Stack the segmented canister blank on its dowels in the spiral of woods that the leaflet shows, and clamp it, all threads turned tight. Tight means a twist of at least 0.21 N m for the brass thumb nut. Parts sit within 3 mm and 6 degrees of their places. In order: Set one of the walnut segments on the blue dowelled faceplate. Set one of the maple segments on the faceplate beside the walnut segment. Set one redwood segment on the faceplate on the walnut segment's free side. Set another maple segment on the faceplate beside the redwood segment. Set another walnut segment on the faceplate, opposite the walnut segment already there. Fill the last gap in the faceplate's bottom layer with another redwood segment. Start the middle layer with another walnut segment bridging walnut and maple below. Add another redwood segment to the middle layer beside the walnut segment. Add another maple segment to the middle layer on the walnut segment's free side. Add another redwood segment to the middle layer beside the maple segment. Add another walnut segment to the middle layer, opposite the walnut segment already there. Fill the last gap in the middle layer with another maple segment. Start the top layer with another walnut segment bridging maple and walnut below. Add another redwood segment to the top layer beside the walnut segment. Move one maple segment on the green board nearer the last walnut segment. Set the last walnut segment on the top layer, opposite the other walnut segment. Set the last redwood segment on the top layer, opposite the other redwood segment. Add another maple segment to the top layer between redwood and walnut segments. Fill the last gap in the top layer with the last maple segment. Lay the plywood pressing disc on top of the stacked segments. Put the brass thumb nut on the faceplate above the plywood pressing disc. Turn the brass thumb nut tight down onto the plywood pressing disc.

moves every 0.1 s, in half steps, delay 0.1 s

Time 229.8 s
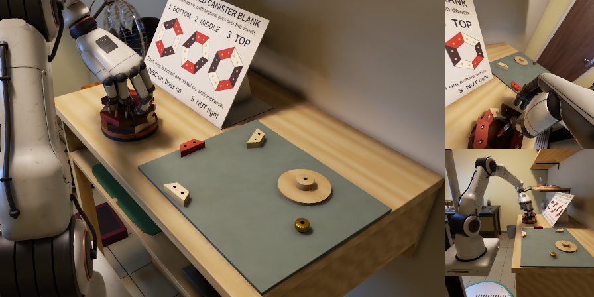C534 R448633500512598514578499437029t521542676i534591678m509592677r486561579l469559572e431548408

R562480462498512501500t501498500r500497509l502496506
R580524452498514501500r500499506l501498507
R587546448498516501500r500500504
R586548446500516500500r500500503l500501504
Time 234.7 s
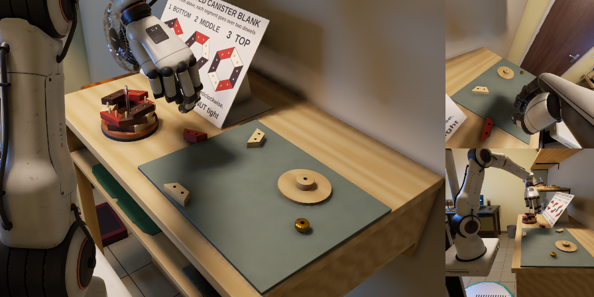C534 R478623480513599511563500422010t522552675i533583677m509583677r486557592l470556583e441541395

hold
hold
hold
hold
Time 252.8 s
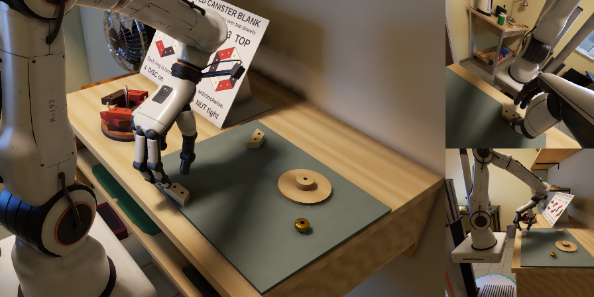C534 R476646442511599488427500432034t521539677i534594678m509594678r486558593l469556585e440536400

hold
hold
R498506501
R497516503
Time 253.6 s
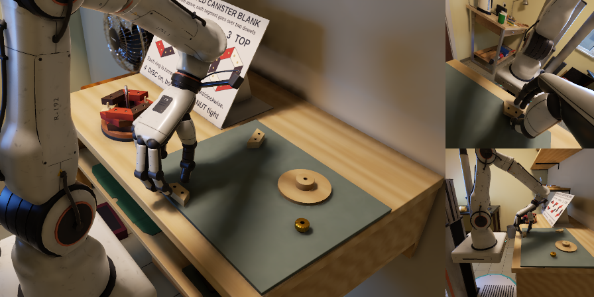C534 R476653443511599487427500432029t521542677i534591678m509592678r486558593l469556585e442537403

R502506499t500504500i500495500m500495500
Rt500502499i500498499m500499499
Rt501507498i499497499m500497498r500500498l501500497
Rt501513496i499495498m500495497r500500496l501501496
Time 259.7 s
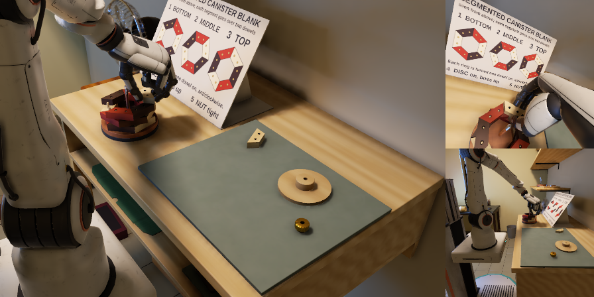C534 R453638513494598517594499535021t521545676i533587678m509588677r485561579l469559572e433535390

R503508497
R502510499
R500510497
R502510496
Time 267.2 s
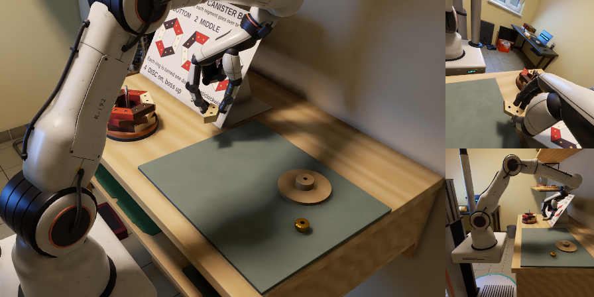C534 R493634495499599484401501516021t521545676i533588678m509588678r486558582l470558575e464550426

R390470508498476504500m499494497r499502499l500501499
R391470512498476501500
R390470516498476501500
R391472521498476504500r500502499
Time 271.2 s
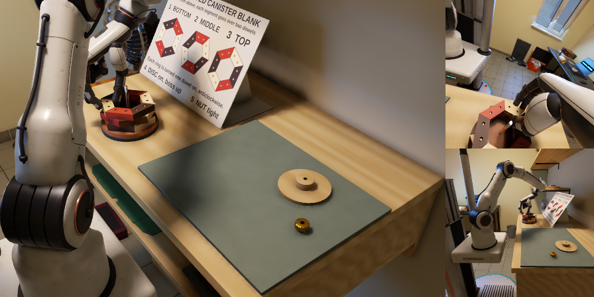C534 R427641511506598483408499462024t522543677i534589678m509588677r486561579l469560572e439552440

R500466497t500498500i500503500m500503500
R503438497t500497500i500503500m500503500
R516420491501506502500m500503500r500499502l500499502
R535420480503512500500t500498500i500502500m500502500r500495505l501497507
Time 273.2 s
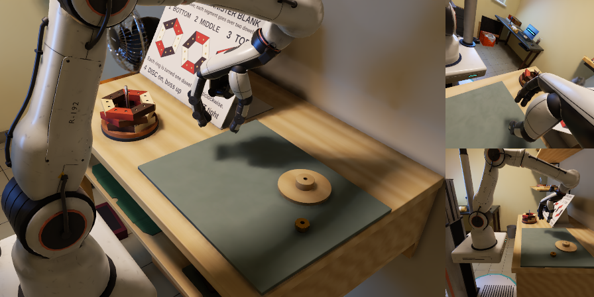C534 R504633470496600495410499544050t521531677i534602678m509602677r486557593l470556584e459541406

R597518450503530495500
R594518450502530496500
R594518450500528494500
R594520450502528493500
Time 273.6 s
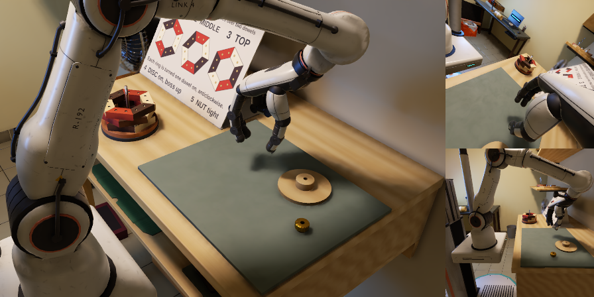C534 R525637459497600498423499563050t521531677i534602678m509602677r486557593l470556584e468544403

R587518454503526495500
R577518460503524495500
R559522470500518494500
R538526480499512496500
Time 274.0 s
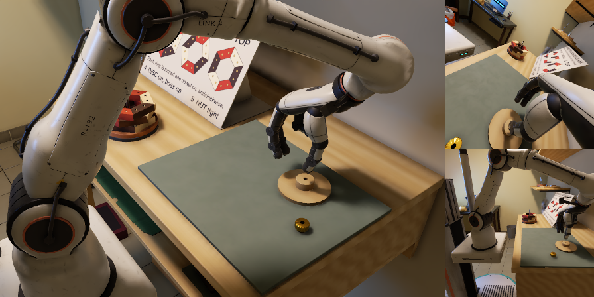C534 R544642450498600500436499577050t521531677i534602678m509602677r486557593l470556584e476547400

R516516491
hold
hold
R498498501
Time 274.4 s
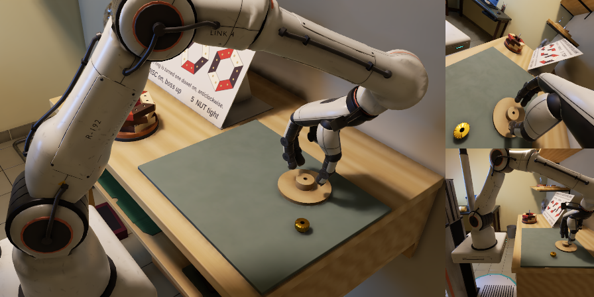C534 R547645448500600500439500579050t521531677i534602678m509602677r486557593l470556584e477548400

R498502501
R497508500502500499500
R497516500
R500522500
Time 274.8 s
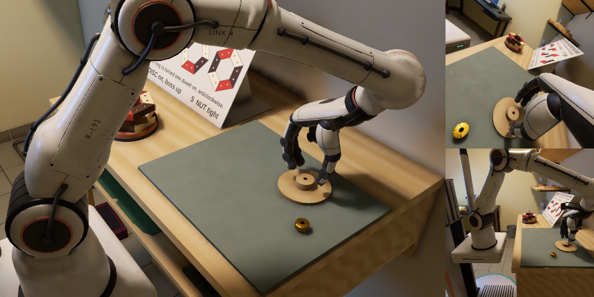C534 R547646448500600500439500579050t521531677i534602678m509602677r486557593l470556584e478548400

R500526500
R497520500
R496514498
hold
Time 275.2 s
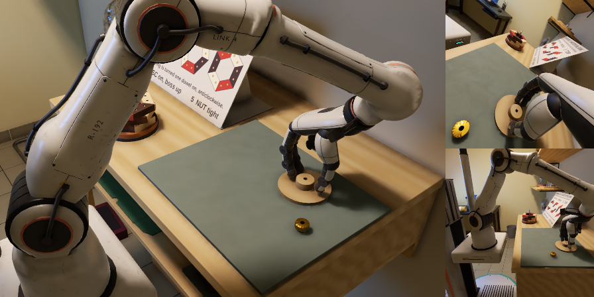C534 R547651448500600500439500579050t521531677i534602678m509602677r486557593l470556584e479549400

R499500498
hold
Rt500506500i500495500m500495500
Rt500511500i500490500m500490500
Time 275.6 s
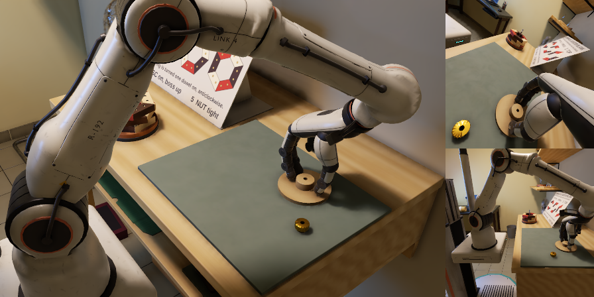C534 R547652448500600501439500579047t521532677i534601678m509601677r486557593l470556584e479549400

Rt500511500i500489500m500489500
Rt500502500i500499500m500499500
Rt501505498i499499499m500501499r500500497l500500498
Rt501511496i499497498m500498498r500500496l500500496
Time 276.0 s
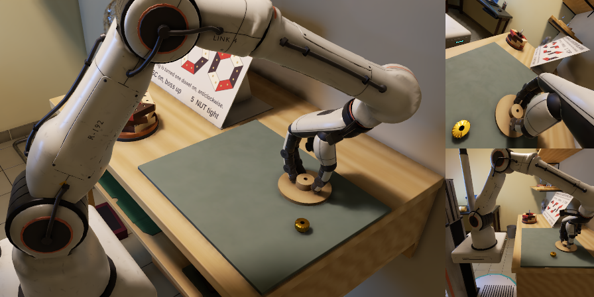C534 R547652448500600501439500579035t521539676i534595678m509595677r486557593l470556584e479549400

Rt501512496i499494498m500495498r500500496l501500496
Rt501511498i499492499m500494499r500500496l501501496
Rr500500496l501501496
Rt501511498r500501496
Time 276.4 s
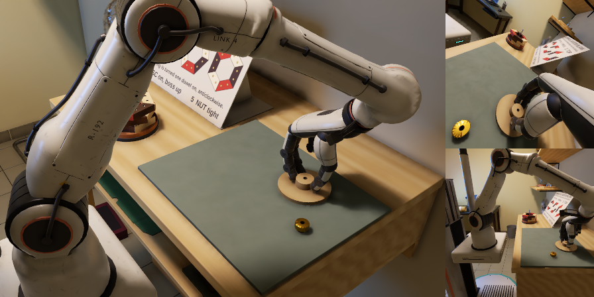C534 R547652448500600501439500579032t521541676i534594678m509593677r486557587l470557578e479549400

Rt501513497i499492498m500494498r499501496l500501497
R496484501t501514497r499501496l500501497
R491458502500498500500
R474440512499494498500t502514497r500501497l500501497
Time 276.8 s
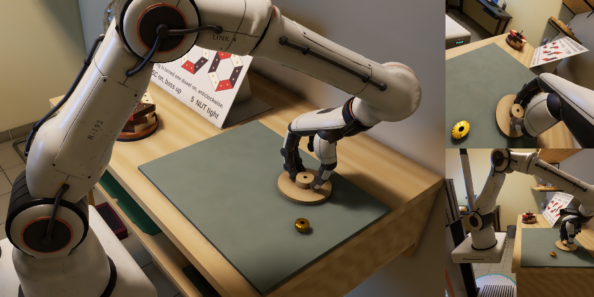C534 R547650448500600501439500579031t521541676i534594678m509593677r486558583l470558575e479549400

R450442528499486498500
R428454542500480500500r500502498l500501498
R417464548498476501500
R411472550500476503500
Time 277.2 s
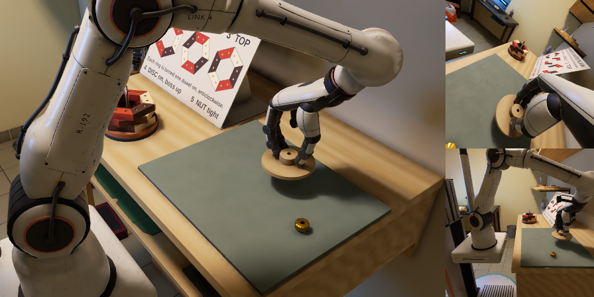C534 R535638455502600500430501572031t521541676i534594678m509593677r486559580l469559572e470544401

R410476552500476503500r499502499
R411476550500476503500
R409474550501476502500
R410474549501476502500
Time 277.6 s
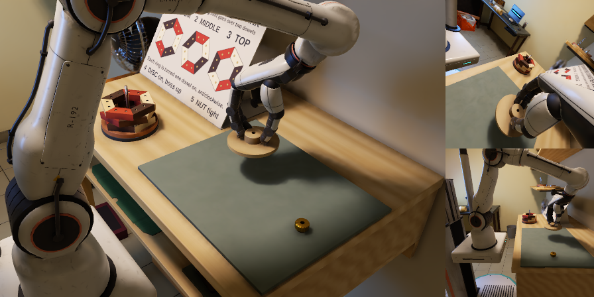C534 R517633467501600500418501558031t521541676i534594678m509593677r485561579l469559572e461541403

R411476550500474503500
R411476550500476503500
R411476550500476503500
R412474548503476503500
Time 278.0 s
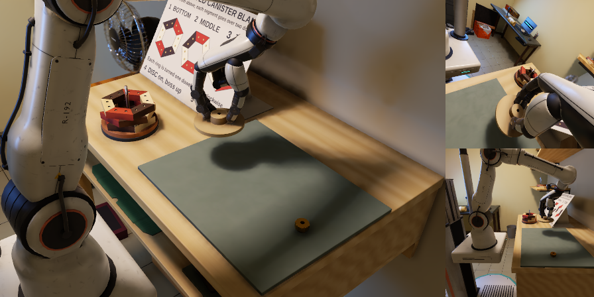C534 R497628478502600500409502542031t521541676i534594678m509593677r485561579l469559572e453539404

R411476550503476503500
R410476552500476503500
R411476550500476503500
R413476549501476502500
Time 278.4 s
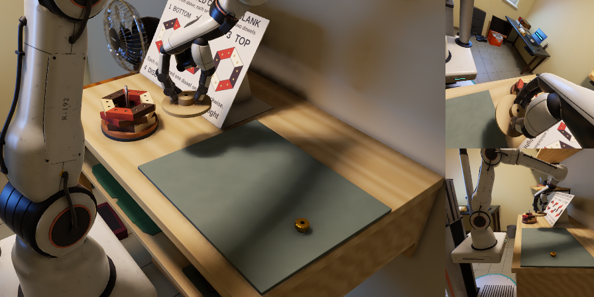C534 R478623489502600499403502524031t521541676i534594678m509593677r485561579l469559572e448538407

R413480549503476503500
R411486550503476503500
R411490550501476502500
R413494549501476502500
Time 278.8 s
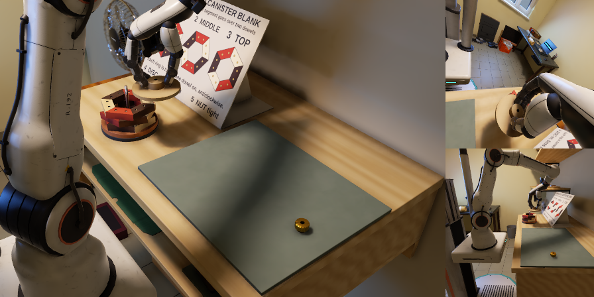C534 R459620501501600500400501506031t521541676i534594678m509593677r485561579l469559572e446539412

R420498545500478503500
R434500536501482504500
R450498528503486503500
R469498516503490503500t503514497
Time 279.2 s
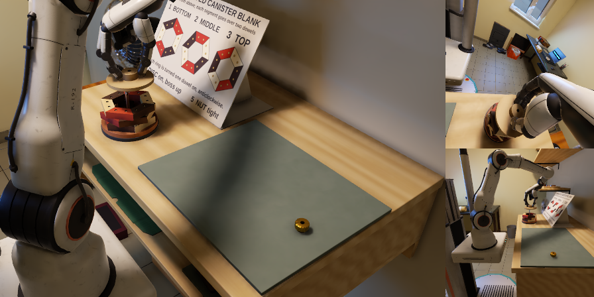C534 R442619511501600500401501489031t521541676i534594678m509593677r485561579l469559572e443542422

R487498506501496502500
hold
hold
hold
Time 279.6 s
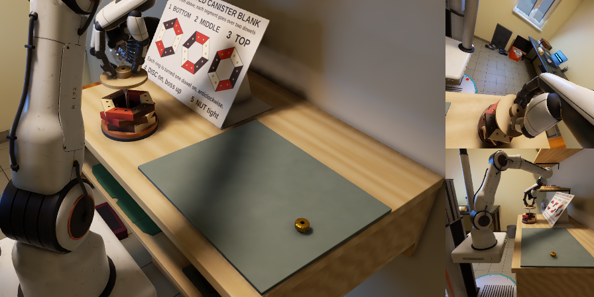C534 R440619512501600500401501487031t522541676i534594678m509593677r485561579l469559572e443543423

R500500497
R500504497
R502506499
R502508499
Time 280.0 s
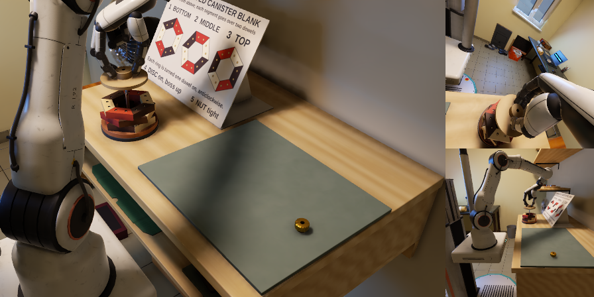C534 R440620512500600500401500487031t522541676i534594678m509593677r485561579l469559572e443543424

R500508497
R500508497
R500506497500500500500
R502506499
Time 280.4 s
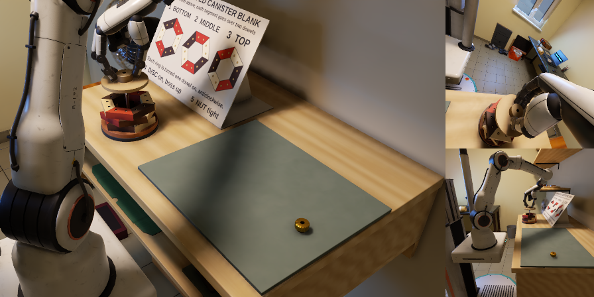C534 R440622512500600500401500487031t522541676i534594678m509593677r485561579l469559572e443543424

R502508499
R500508497
R500508497
R500508497
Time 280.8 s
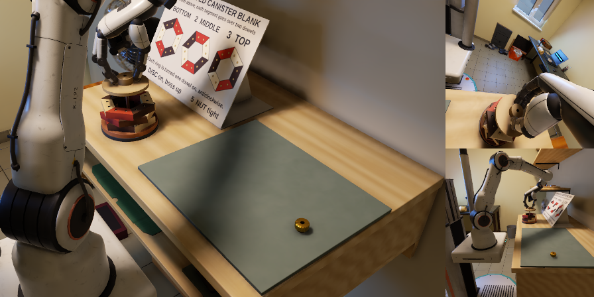C534 R440624512500600500401500487031t522541676i534594678m509593677r485561579l469559572e443543424

R500510497
R500510497
R500510497
R500510497
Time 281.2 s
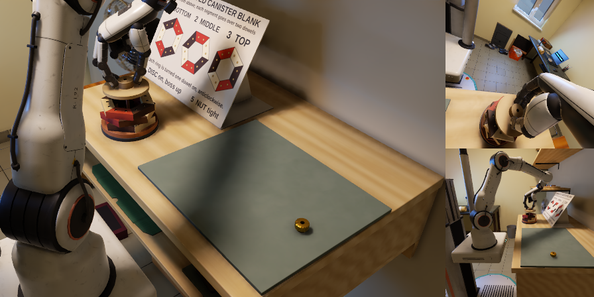C534 R440627512500600500401500487031t522541676i534594678m509593677r485561579l469559572e444544425

R500508497
R500508497
R499508498
R499508498
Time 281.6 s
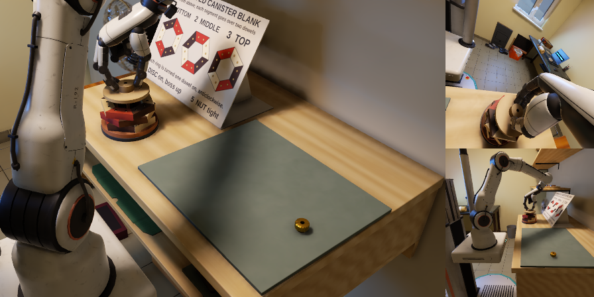C534 R440629512500600500401500487031t522541676i534594678m509593677r485561579l469559572e444544425

R500508497
R500510497
R500510497
R500508497
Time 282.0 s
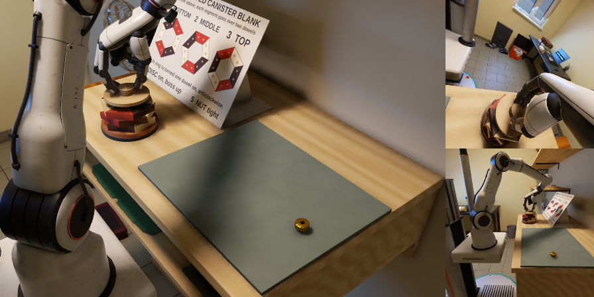C534 R440632512500600500401500487031t522541676i534594678m509593677r485561579l469559572e444544426

R500508497
R500510497
R500510497
R500508497
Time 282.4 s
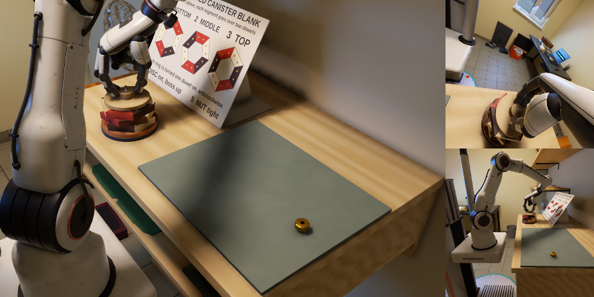C534 R440634512500600500401500487031t522541676i534594678m509593677r485561579l469559572e444544426

R500506497
Rt501513497
hold
hold
R500498497
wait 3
Rt500508498i499495499m500497499
Rt500501500i500499500m500499500
Rt500499500i500501500m500501500
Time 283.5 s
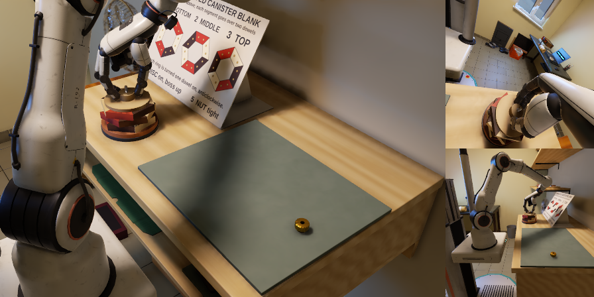C534 R440635512500600500401500487031t522541677i534594678m509593677r485561579l469559572e444544426

Rt500499500i500502500m500502500
Rt500498500i500502500m500502500
Rt500498500i500503500m500503500
Rt500497500i500503500m500503500r501500500l499500500
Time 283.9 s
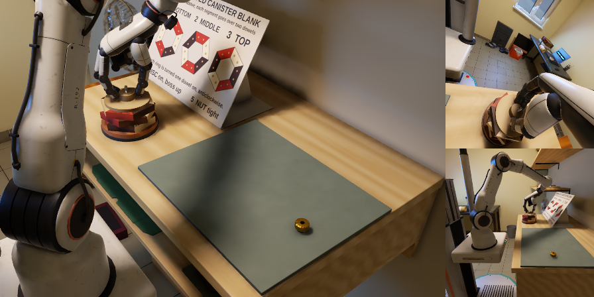C534 R440635512500600500401500487037t522538677i534597678m509595677r485561579l469559572e444544426

Rt500497500i500502500r501499502l499499502
Rr501497509l501497508
Rr500498506l501498505
R500492497t500499500m500501501r499499504l502498508
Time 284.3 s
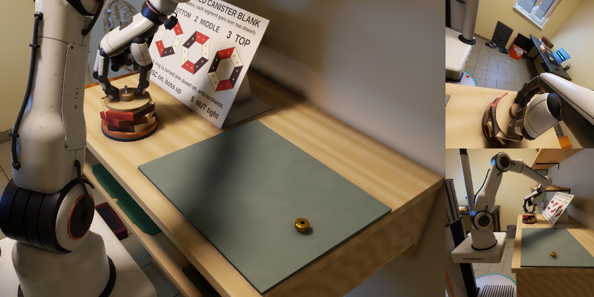C534 R440635512500600500401500487042t521535677i534599678m509598677r487559583l468557575e444544426

R500478497r499497505l501499506
R499460498m500501500r500497505
R500446500r500499504
R502446499r500501502l501500501
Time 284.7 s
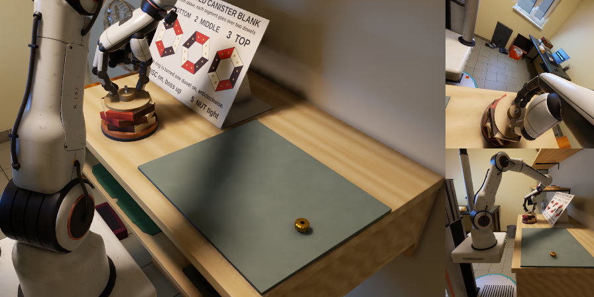C534 R440631512500600500401500487043t521534677i534599678m509599678r486556590l469555584e444544425

R500470497r500501502
Rr500501502
hold
hold
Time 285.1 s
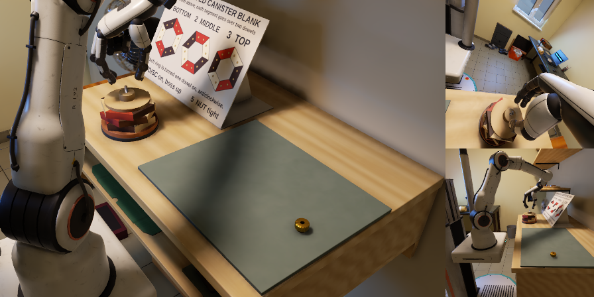C534 R440624512500600500401500487043t521534677i534599678m509599678r486557593l470555585e443543424

R500498497t500499500i500501500
Rt500491502i498511503m499491495
Rt500474503i496529503m498474475
Rt500462500i493535500m499464446
Rt500463497i490534495m501475444
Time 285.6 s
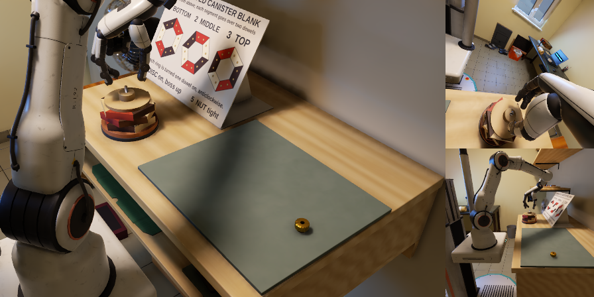C534 R440624512500600500401500487062t521516680i531621682m507577659r486557594l470555585e443543424

Rt500476496i492521495m501495464
Rm501498486
Rm500500492
hold
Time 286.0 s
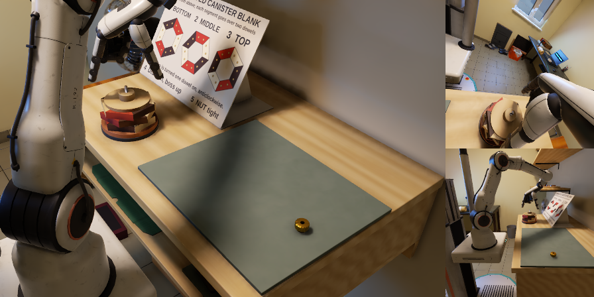C534 R440624512500600500401500487099t521485675i522649676m509561610r486557594l470555585e443543424

R509496489500504500500t500504501i499496501m500501497
R529492472500510500500t500510501i499490502
R550490451500518500500t500514501i500490502
R567492434500524500500t500512500i500488500
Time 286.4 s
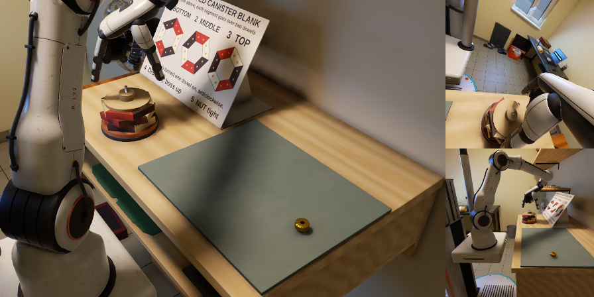C534 R443624510500600500400500491091t521490677i521643678m509562606r486557594l470555585e444542422

R578498425500528500500t500511500i500489500
R579502423500530500500t500512500i500490500
R579506423499530498500t500513500i500489500
R580510425497528500500t500511500i500489500
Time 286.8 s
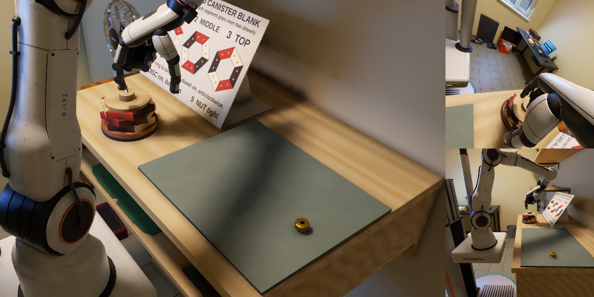C534 R461623493499600501401499514064t521509677i521627678m509562606r486557594l470555585e443537405

R580514425497528500500t500510500i500489500
R582518424497530497500t500509500i500488500
R581518422497530497500t500509500i500488500
R581518422499528498500t500509500i500488500
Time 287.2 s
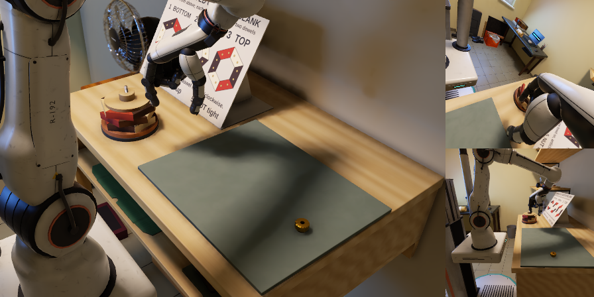C534 R476626479499600501406499533046t521520677i521613678m509562606r486557594l470555585e443536399

R580518425499528498500t500509500i500488500
R580518425497528497500t500510500i500494500
R580516425496528498500t500500499
R580518425496530498500t501504499i501492499m500500498r500500499l500500499
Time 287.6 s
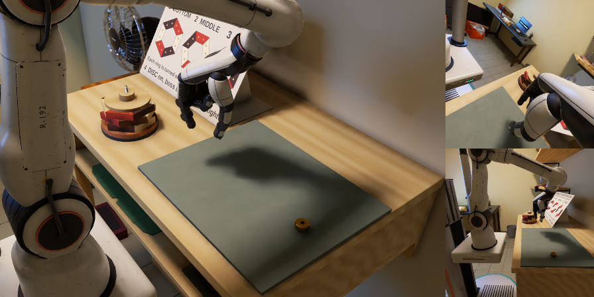C534 R495631460499600501417499555026t521533677i522599678m509562606r486557594l470555585e444536394

R580518425497530497500t500502500i500498500m500501500r499500500l501500500
R579518426497528497500t500505500i500495499m500500499r500500499l500500499
R580518425497528497500t500499501i499502500m500500501r500500501l500500501
R580518425499528498500t500500501
